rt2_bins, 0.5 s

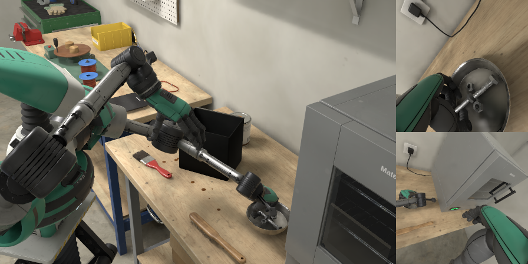R 362 47 457, 0 0 -100, 100 0 0, 96, tips 15 -12 123, 21 106 124, 4 106 125, -13 107 122, -28 104 102. L 577 311 22, -18 16 -97, -67 -74 0, 11, tips 17 -28 106, 17 -66 108, 6 -43 74, -10 -40 66, -21 -39 60. Camera 610 -804 1014, -19 83 -52, 97 23 0

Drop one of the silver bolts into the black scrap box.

0 128 128 128 128 128 128 0 128 128 128 128 128 128 128 128 128 128 128 128 128 128 128 128 128 119 128 128 128 226 128 128 128 128 128 128 128 128 128 128 128 128 128 128 128
